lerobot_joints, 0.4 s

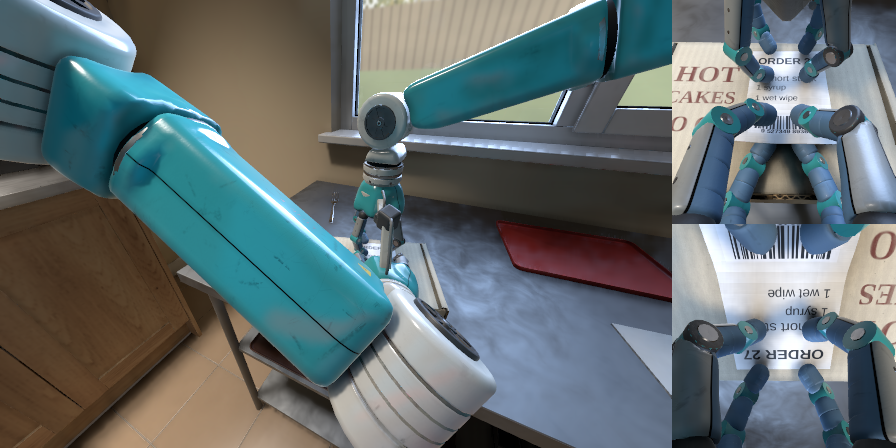R joints 82 23 -93 68 91 -68 24, 506 -72 93, 0 -1 -100, 79 61 0, 38, tips 0 -26 123, 26 0 123, 0 25 123, -26 0 123. L joints 79 1 -110 94 14 -92 -98, 421 -60 100, 87 -10 -48, 26 -74 62, 20, tips 0 16 124, 16 0 124, 0 -18 123, -18 0 123. Torso joints 505. Base. Head 0 31. Camera 165 0 342, 86 0 -51, 0 -100 0
{"right_j1.pos": 81.7, "right_j2.pos": 22.8, "right_j3.pos": -92.6, "right_j4.pos": 68.3, "right_j5.pos": 90.9, "right_j6.pos": -68.5, "right_j7.pos": 24.1, "right_grip.pos": 30, "right_thumb_x.pos": 0.0, "right_thumb_y.pos": -25.9, "right_thumb_z.pos": 123.2, "right_index_x.pos": 26.4, "right_index_y.pos": 0.0, "right_index_z.pos": 122.9, "right_middle_x.pos": 0.0, "right_middle_y.pos": 25.1, "right_middle_z.pos": 122.7, "right_ring_x.pos": -25.6, "right_ring_y.pos": 0.0, "right_ring_z.pos": 122.9, "left_j1.pos": 79.0, "left_j2.pos": 0.5, "left_j3.pos": -110.1, "left_j4.pos": 94.4, "left_j5.pos": 14.1, "left_j6.pos": -92.1, "left_j7.pos": -98.0, "left_grip.pos": 16, "left_thumb_x.pos": 0.0, "left_thumb_y.pos": 15.8, "left_thumb_z.pos": 123.6, "left_index_x.pos": 16.3, "left_index_y.pos": 0.0, "left_index_z.pos": 123.7, "left_middle_x.pos": 0.0, "left_middle_y.pos": -17.9, "left_middle_z.pos": 122.6, "left_ring_x.pos": -17.8, "left_ring_y.pos": 0.0, "left_ring_z.pos": 123.2, "t1.pos": 505.0, "forward.pos": 0.0, "left.pos": 0.0, "turn_left.pos": 0.0, "pan.pos": 0.1, "tilt.pos": 30.9}

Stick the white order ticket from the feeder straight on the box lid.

{"right_j1.pos": 81.0, "right_j2.pos": 22.2, "right_j3.pos": -92.6, "right_j4.pos": 67.0, "right_j5.pos": 91.2, "right_j6.pos": -68.1, "right_j7.pos": 22.9, "right_grip.pos": 35, "right_thumb_x.pos": 0.0, "right_thumb_y.pos": -25.8, "right_thumb_z.pos": 123.2, "right_index_x.pos": 27.0, "right_index_y.pos": 0.0, "right_index_z.pos": 123.7, "right_middle_x.pos": 0.0, "right_middle_y.pos": 31.7, "right_middle_z.pos": 125.2, "right_ring_x.pos": -28.4, "right_ring_y.pos": 0.0, "right_ring_z.pos": 124.8, "left_j1.pos": 78.5, "left_j2.pos": 0.0, "left_j3.pos": -110.4, "left_j4.pos": 96.0, "left_j5.pos": 14.1, "left_j6.pos": -93.6, "left_j7.pos": -97.5, "left_grip.pos": 21, "left_thumb_x.pos": 0.0, "left_thumb_y.pos": 15.2, "left_thumb_z.pos": 123.6, "left_index_x.pos": 15.6, "left_index_y.pos": 0.0, "left_index_z.pos": 123.7, "left_middle_x.pos": 0.0, "left_middle_y.pos": -24.5, "left_middle_z.pos": 125.0, "left_ring_x.pos": -24.2, "left_ring_y.pos": 0.0, "left_ring_z.pos": 125.1, "t1.pos": 504.5, "forward.pos": 0.0, "left.pos": 0.0, "turn_left.pos": 0.0, "pan.pos": 0.0, "tilt.pos": 30.9}
